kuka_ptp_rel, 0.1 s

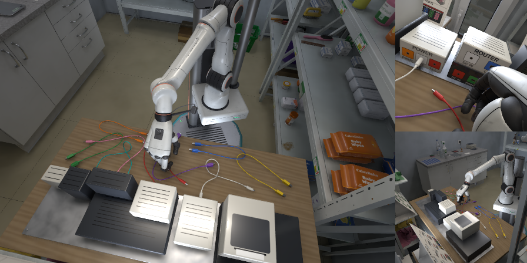R joints 50 -1 118 22 44 -48, 467 -323 56, 6 20 -98, 85 -52 -6, 17, tips 24 40 155, 24 94 157, 9 62 105, -14 57 94, -30 55 84. Torso joints 343. Base. Camera 844 -350 810, -54 18 -82, 23 97 5

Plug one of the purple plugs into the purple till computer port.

PTP_REL {A1 1.51, A2 1.13, A3 -1.19, A4 0.67, A5 4.20, A6 -6.42}
GRIP(16.5)
